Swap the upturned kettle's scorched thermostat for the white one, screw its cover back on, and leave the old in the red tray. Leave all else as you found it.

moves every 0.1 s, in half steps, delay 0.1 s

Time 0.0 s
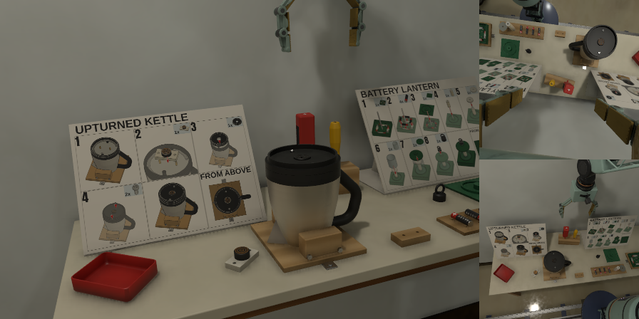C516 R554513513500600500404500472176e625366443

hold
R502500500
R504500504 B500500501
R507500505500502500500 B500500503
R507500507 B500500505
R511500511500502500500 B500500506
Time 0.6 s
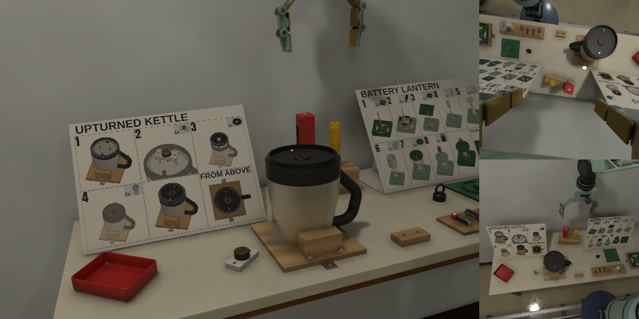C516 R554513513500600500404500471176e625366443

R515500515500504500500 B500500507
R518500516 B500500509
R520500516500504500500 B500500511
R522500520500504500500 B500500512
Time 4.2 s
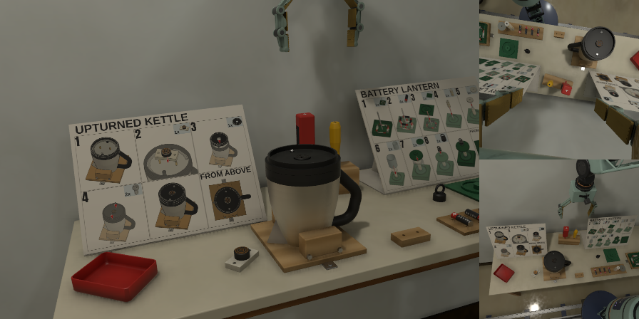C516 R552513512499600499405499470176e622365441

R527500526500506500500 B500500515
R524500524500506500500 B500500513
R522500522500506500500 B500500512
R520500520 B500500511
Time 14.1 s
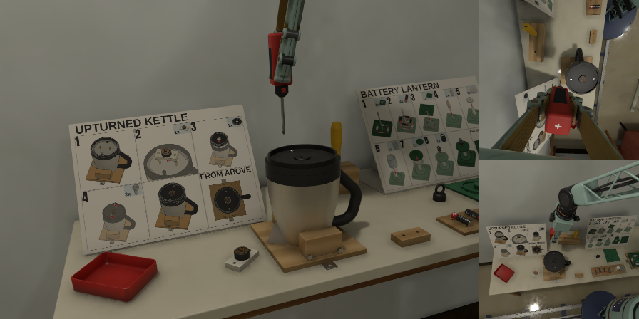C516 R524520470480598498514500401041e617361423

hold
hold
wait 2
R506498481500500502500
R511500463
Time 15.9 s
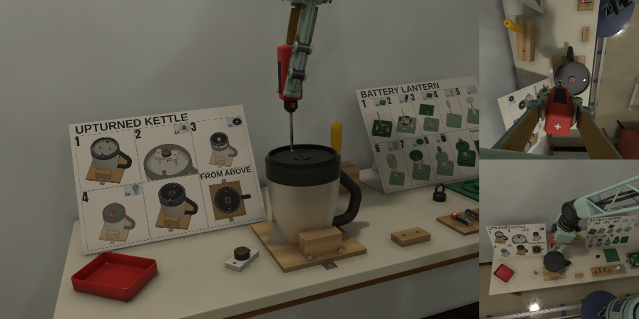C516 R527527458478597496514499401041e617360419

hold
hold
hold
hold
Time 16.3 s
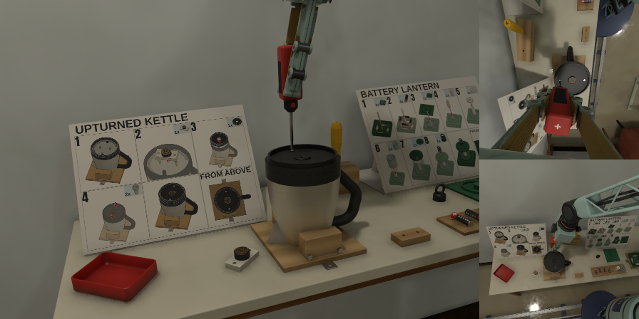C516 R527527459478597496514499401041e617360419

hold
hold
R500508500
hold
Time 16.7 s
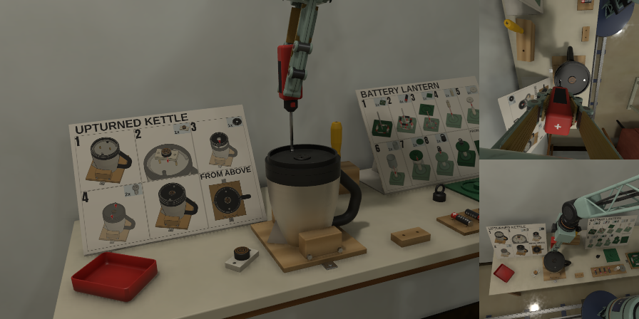C516 R528527459478597496514499401041e617360419

hold
hold
R500508500
hold
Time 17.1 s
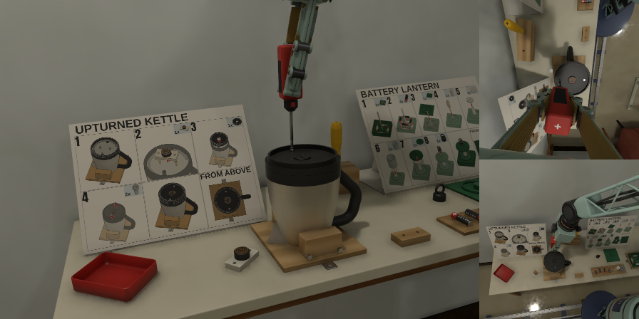C516 R528526459478597496514499401041e617360419

hold
R500508500
hold
hold
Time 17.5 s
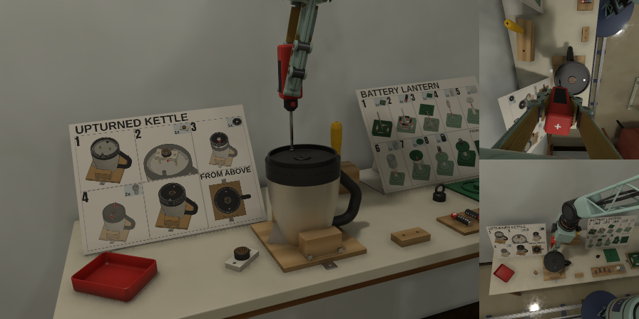C516 R527526459478597496514499401041e617360419

R500508500
hold
R500508500
hold
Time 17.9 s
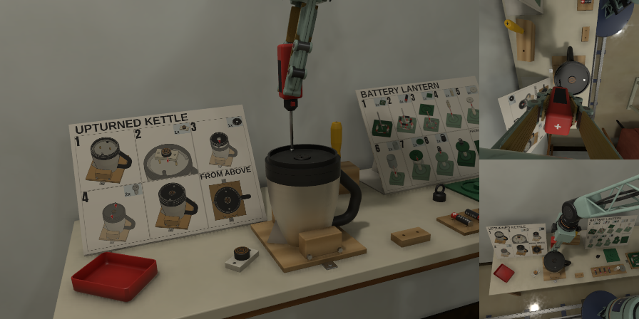C516 R527526459478597496514499401041e617360419

hold
hold
hold
hold
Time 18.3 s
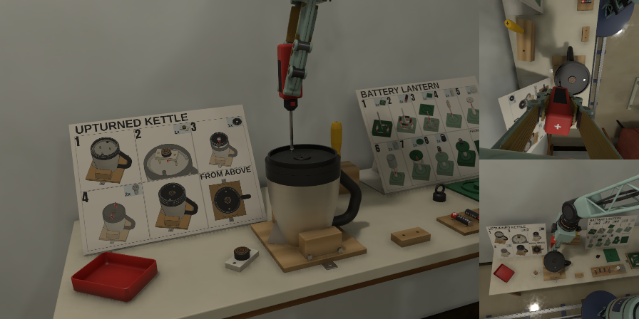C516 R527526459478597496514499401041e618360419

hold
hold
hold
hold
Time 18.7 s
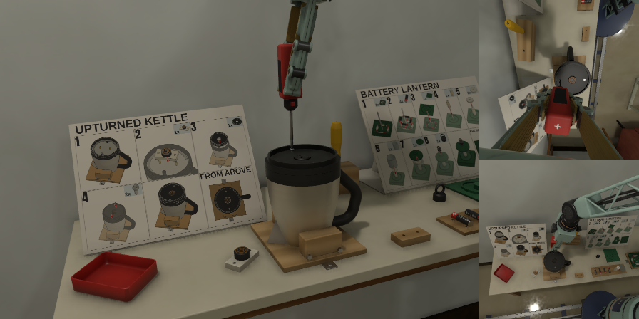C516 R527526459478597496514499401041e618360419

R500496500
R500484498
R501470494
R505466485
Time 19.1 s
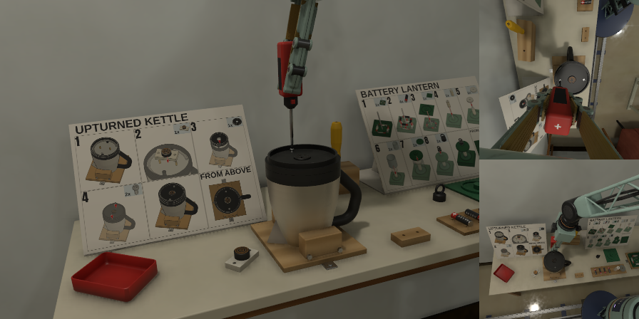C516 R528524458478597496514499401041e618360418

R512478457
R519492428
R524498411
R524498411
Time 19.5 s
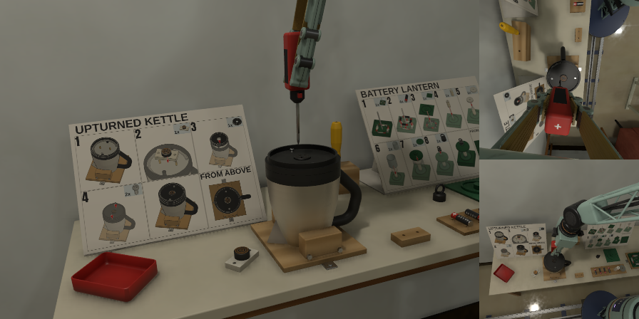C516 R530521450478597497514500401041e623356412

R518500434
R512500461
R506500483
R502498496
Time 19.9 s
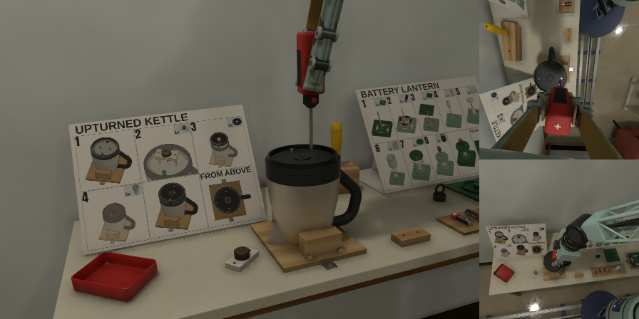C516 R534521434478597498514501401041e628353404

R498498502
hold
hold
hold
hold
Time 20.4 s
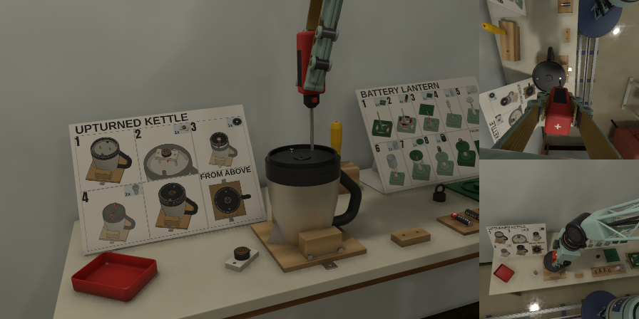C516 R534521434478597496514500401041e628353405

R502508500
R502518502
R502522502
R502520500
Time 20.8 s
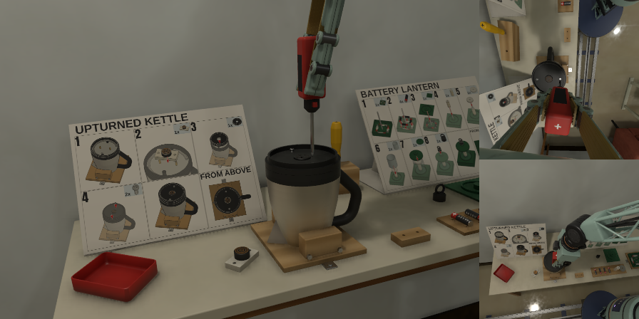C516 R534524435478597497514500401041e626354405

R502516500
R500510500
R500506500
R500510500
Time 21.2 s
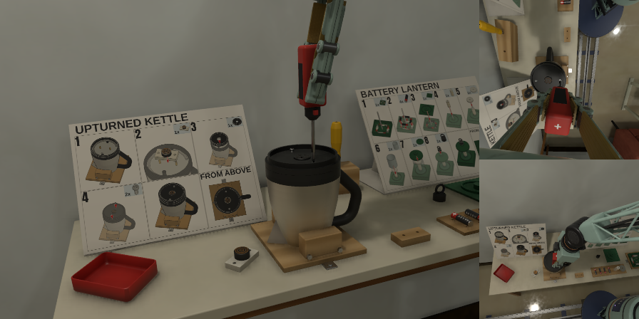C516 R535527435478597496514499401041e624355406

hold
hold
hold
hold
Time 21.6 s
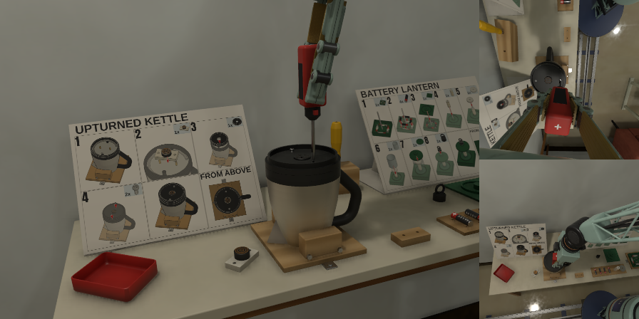C516 R535527435478597496514499401041e624355407

hold
hold
hold
hold
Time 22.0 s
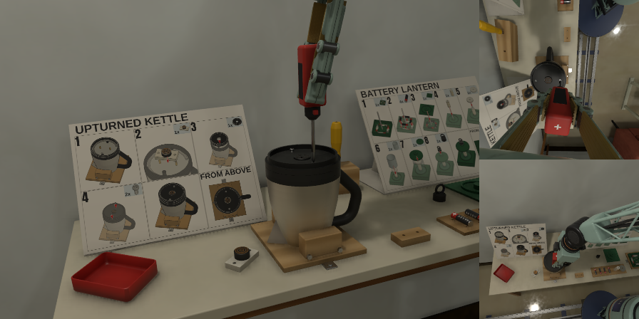C516 R535527435478597496514499401041e624355407

hold
hold
hold
R500510500
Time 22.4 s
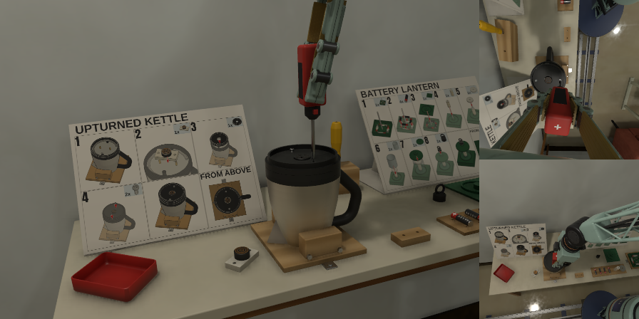C516 R535526435478597496514499401041e624355406

hold
hold
hold
hold
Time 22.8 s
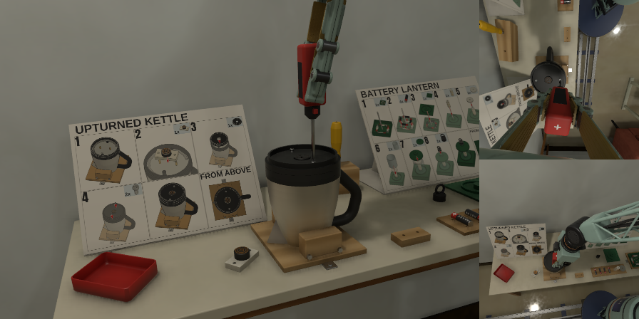C516 R534526435478597496514499401041e624355406

R500510500
hold
hold
R502510500
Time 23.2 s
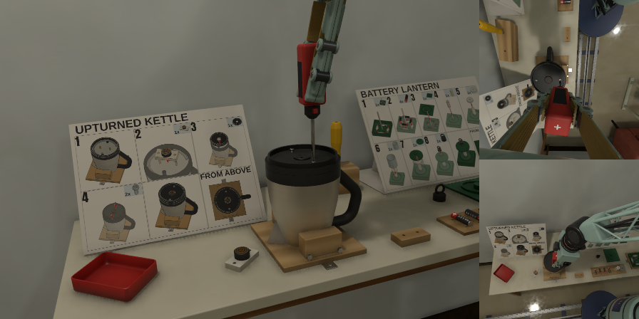C516 R534526435478597496514499401041e624355406

hold
hold
hold
R500508500
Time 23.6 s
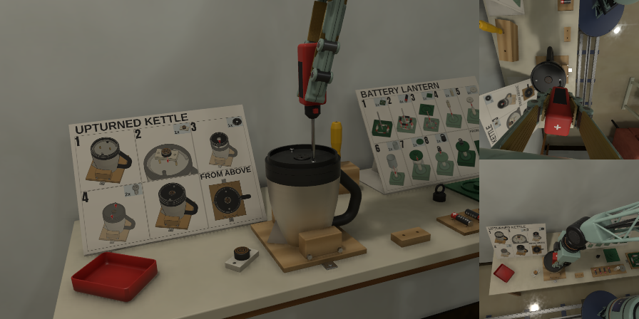C516 R535526435477597496514499401041e625355406

hold
hold
hold
hold
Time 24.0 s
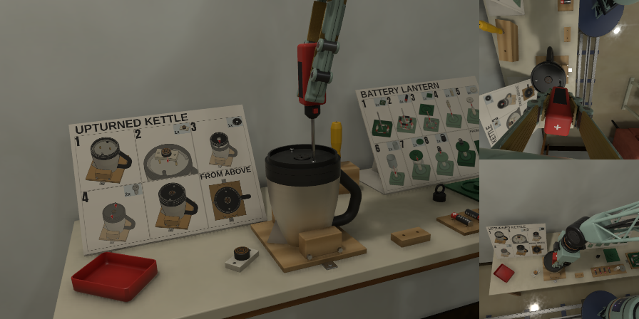C516 R535526435477597496514499401041e624355406

hold
hold
hold
hold
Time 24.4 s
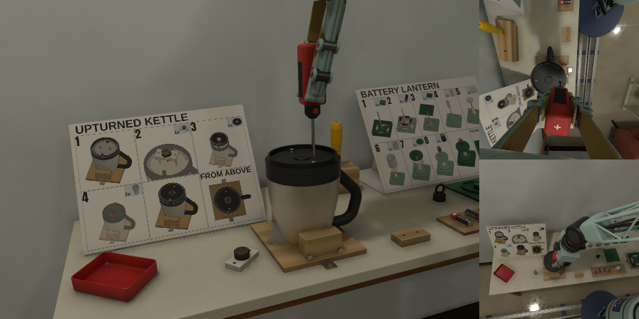C516 R535526435478597496514499401041e624355406

hold
R500496500
R500482500
R500470502
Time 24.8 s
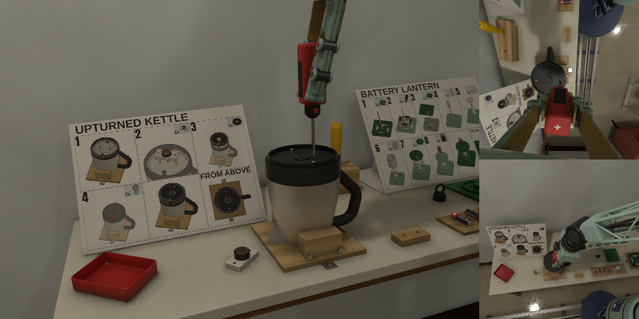C516 R535525435478597496514499401041e625355406

R503466510
R503474536
R506484566
R509494594
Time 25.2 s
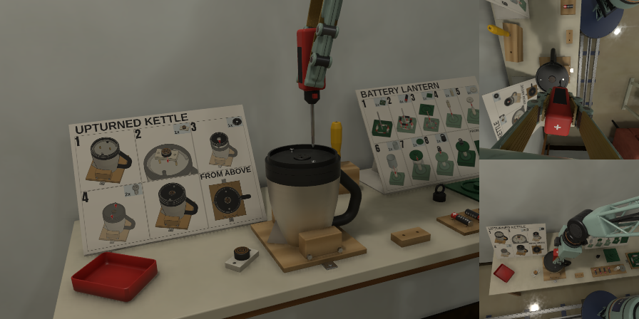C516 R535519440478597497514500401041e629353406

R512500609
R513500615504500498500
R513500615
R513498613
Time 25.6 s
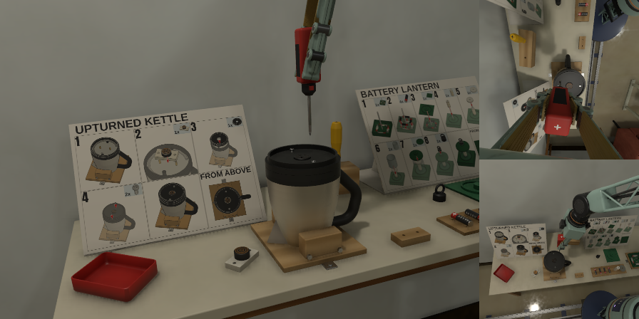C516 R537519463478597494515498401041e627356417

R513500613
R513504613
R511510613
R510526608
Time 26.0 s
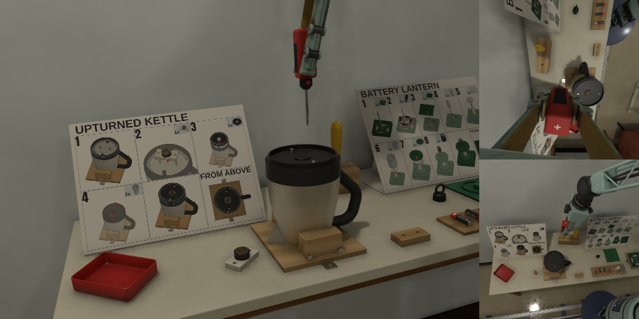C516 R540520488479598495515498401041e625360430

R511544599506502499500
R508570582
R506588562
R504596538
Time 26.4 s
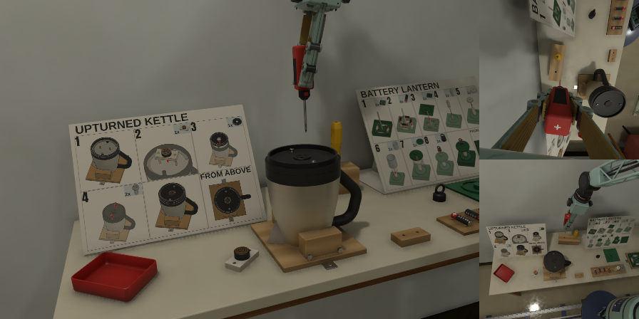C516 R542531508479598495515498401041e620369445

R503590516
R502566504
R500542500
R500518498
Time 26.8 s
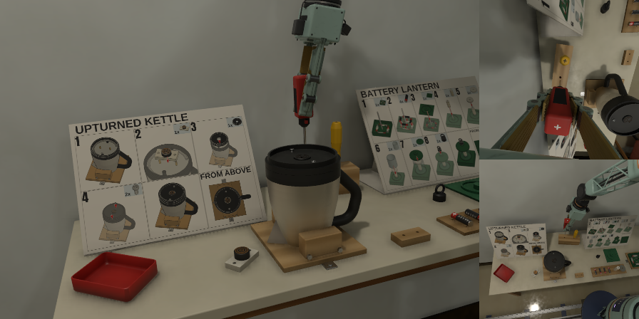C516 R542549512479598497514500401041e613377456

hold
hold
hold
hold
hold
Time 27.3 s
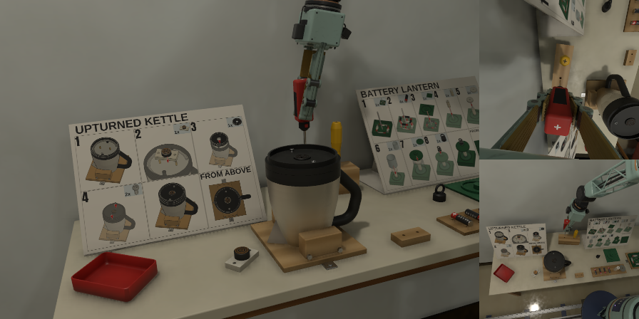C516 R542550512479598497514500401041e612378457

hold
R504510500
R508524501498500504500
R506538501
R504548502
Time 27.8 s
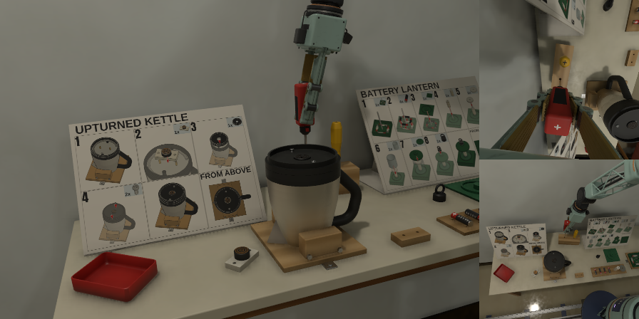C516 R543554512478597497514500401041e611379458

R502556500
R502558500
R500550500
R502540500
